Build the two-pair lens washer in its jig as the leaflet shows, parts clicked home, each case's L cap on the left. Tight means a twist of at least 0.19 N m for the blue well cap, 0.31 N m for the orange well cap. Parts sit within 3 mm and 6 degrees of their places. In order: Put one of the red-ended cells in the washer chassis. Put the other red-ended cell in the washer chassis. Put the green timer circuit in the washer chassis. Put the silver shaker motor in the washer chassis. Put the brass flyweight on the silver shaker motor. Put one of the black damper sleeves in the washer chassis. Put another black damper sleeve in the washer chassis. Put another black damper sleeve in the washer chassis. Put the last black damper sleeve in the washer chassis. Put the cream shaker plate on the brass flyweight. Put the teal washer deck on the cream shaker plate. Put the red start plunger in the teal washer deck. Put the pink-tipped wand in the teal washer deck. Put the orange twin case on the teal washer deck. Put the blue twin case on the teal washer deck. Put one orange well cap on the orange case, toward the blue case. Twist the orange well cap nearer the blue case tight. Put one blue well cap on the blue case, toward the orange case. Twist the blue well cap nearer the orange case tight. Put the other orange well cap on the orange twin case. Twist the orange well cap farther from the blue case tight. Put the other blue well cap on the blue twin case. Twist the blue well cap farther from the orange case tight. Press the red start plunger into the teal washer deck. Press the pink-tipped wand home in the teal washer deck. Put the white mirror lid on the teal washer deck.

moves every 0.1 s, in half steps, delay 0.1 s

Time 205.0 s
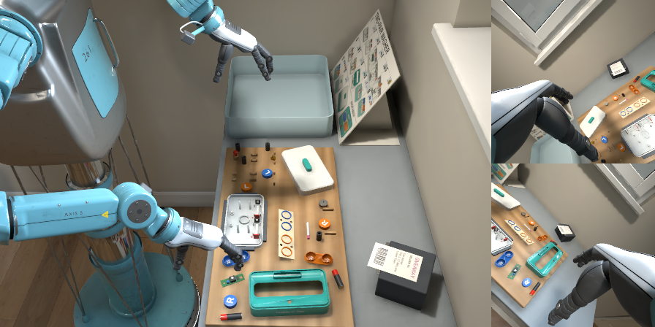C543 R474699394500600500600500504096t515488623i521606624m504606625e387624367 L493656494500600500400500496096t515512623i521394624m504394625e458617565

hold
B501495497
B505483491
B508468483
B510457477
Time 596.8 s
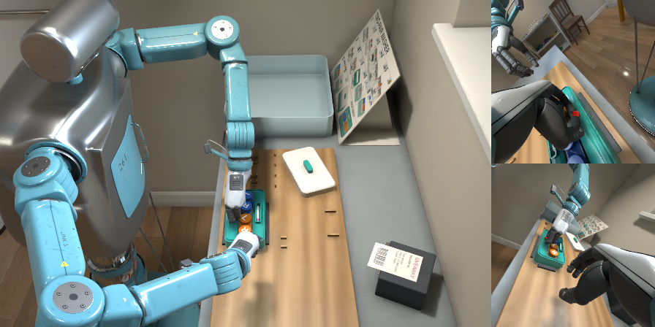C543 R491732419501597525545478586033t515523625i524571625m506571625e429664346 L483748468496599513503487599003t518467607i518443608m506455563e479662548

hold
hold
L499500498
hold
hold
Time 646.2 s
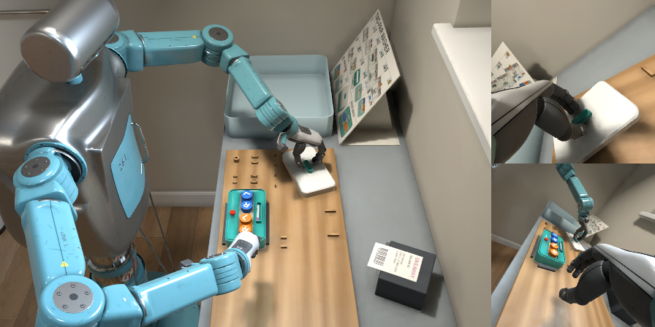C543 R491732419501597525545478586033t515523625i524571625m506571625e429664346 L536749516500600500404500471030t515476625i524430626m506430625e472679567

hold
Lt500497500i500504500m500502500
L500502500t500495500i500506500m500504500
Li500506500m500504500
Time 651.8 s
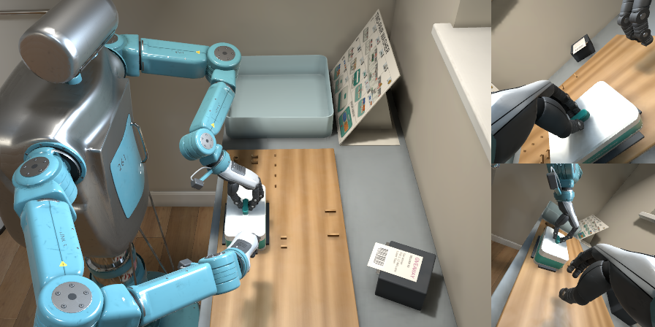C543 R491732419501597525545478586033t515523625i524571625m506571625e429664346 L491739469501600497400501502010t514467624i522443626m506443625e479678542

L501500502t501491498i500505499m500504499
Lt500501500i499500500m500499500
Li499499500
Lt500501499i499498499m500498499
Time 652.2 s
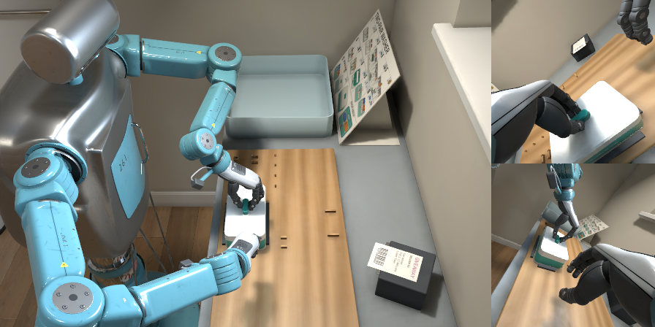C543 R491732419501597525545478586033t515523625i524571625m506571625e429664346 L491739469501600498400501502013t514470625i522442626m506441625e479678542

L500500500t500501500i500497500m500498500
L500500500500498500500t500504499i500492499m500494500
Lt500506500i501492500m500493501
Lt500504500
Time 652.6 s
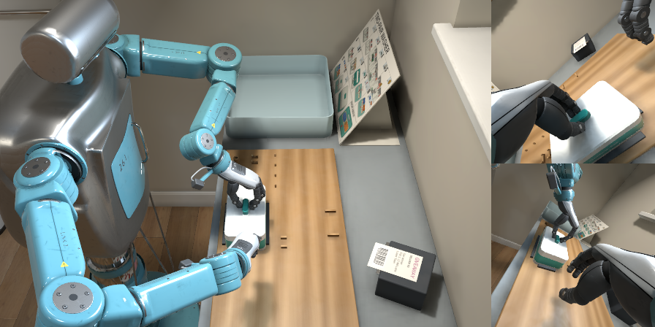C543 R491732419501597525545478586033t515523625i524571625m506571625e429664346 L491739469501600498400501501023t514474624i522435625m506436625e479678541

Lt501501500i502497500
Lt501499500
L500496500500502500500i501500500m500499500
L500478507500504500500e503478512
L502460518497512499500t500499500
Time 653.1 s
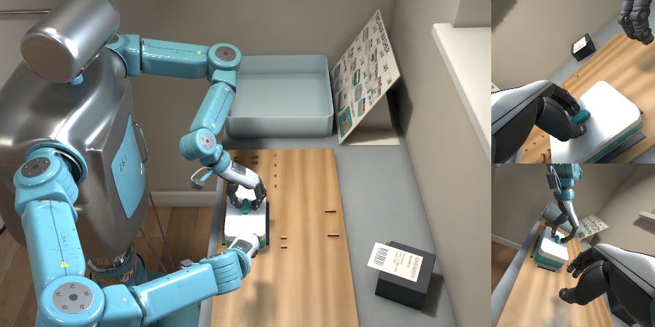C543 R491732419501597525545478586033t515523625i524571625m506571625e429664346 L491738469501600498400501502027t515474624i524432626m506433625e479676542

L505468554493536500500
L508488591490558499500
L506498614486572497500e426470691
L504498618485576496500e399462683
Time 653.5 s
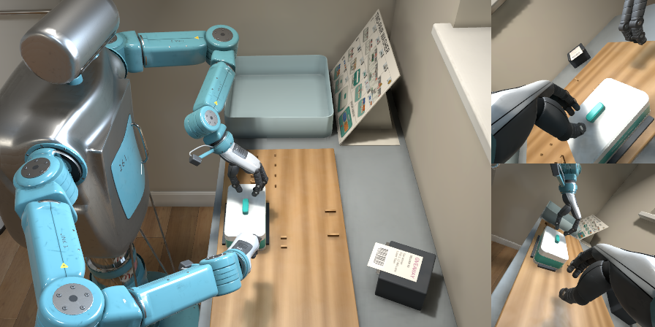C543 R491732419501597525545477586033t515523625i524571625m506571625e429664346 L493733483500600493405503532026t515474624i524433626m506433625e471670572

L503498602487568494500e400462639
L503500584488558493500e419462590
L504500574488550493500
L504498557491538494500
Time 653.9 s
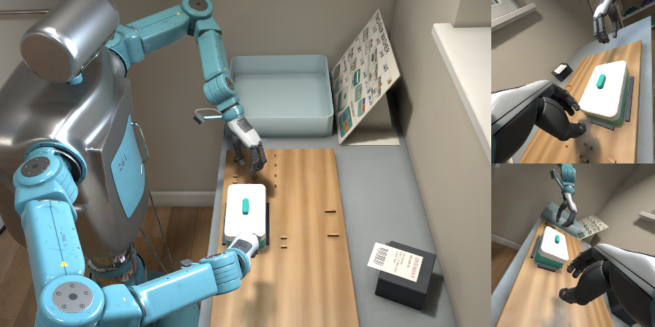C543 R491732419501597525545477586033t515523625i524571625m506571625e429664346 L493733503499599483431511572026t515474624i524433626m506433625e453661595

L502498539494526494500
L501498531496520498500e494462499
L506500530498518497500e487486509
L507500532497518495500e479516516
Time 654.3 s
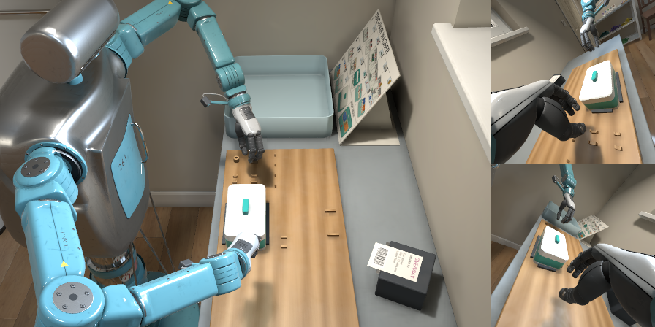C543 R491732418501597525545477586033t515523625i524571625m506571625e429664346 L494732512499598479446518583026t515474624i524433626m506433625e449655597

L501500531495522496500e469540526
L501498531495522496500
L500500522498516497500
L500500507
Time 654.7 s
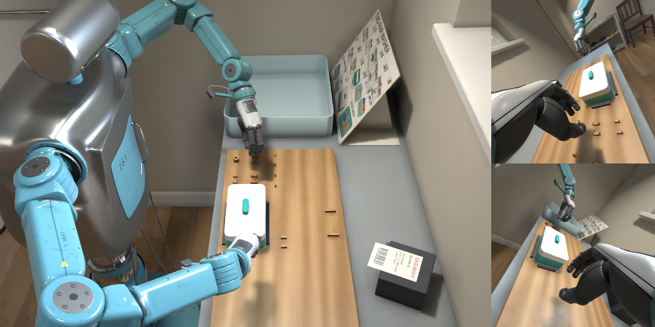C543 R491732419501597525545478586033t515523625i524571625m506571625e429664346 L495732519499597476459522589026t515474624i524433626m506433625e443662601

hold
L499500498500500500500
hold
hold
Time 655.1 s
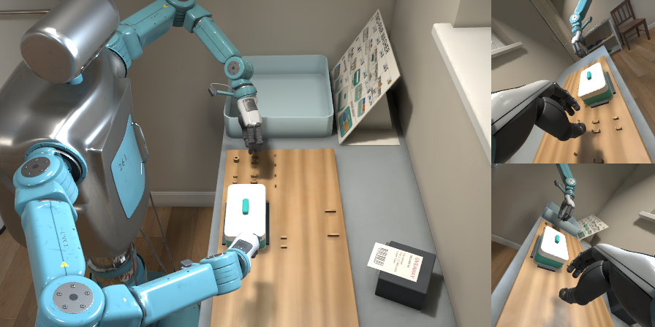C543 R491732419501597525545478586033t515523625i524571625m506571625e429664346 L494732519499597476461522589026t515474624i524433626m506433625e443662601

hold
hold
hold
hold
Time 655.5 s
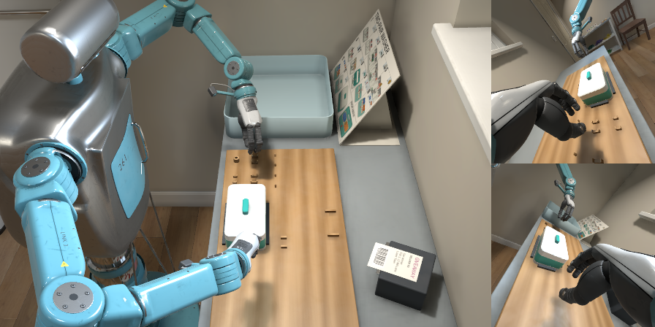C543 R491732419501597525545478586033t515523625i524571625m506571625e429664346 L494732519499597476461522589026t515474624i524433626m506433625e443662601

hold
hold
hold
hold
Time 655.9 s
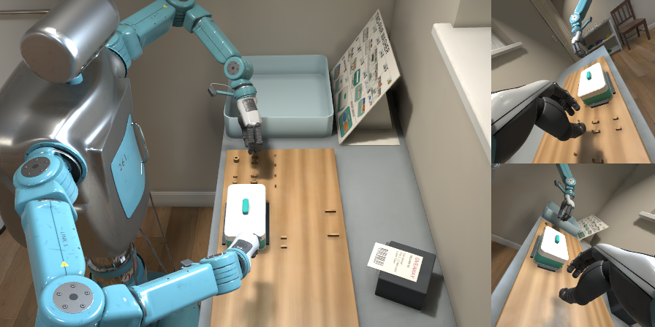C543 R491732419501597525545478586033t515523625i524571625m506571625e429664346 L494732519499597476461522589026t515474624i524433626m506433625e443662601

done
